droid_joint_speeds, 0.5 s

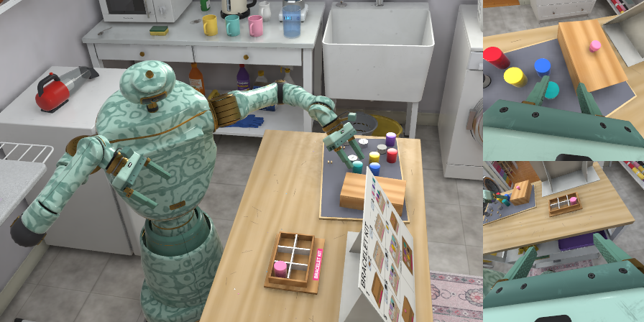R joints 91 45 -38 143 -125 101 10, 398 -97 1101, 46 64 -62, 80 -60 -3, 110. L joints 133 122 -108 124 -137 75 5, 398 570 942, 66 24 -71, 34 -94 0, 54. Torso joints 214. Base. Camera 1510 -267 2013, -74 28 -61, 42 91 -8

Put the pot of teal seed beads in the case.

[0.00, 0.00, 0.00, 0.00, 0.00, 0.00, 0.00, 0.00, 0.03, 0.05, 0.02, -0.05, -0.01, 0.04, -0.06, 0.51, 0.000, 0.000, 0.000, 0.000]
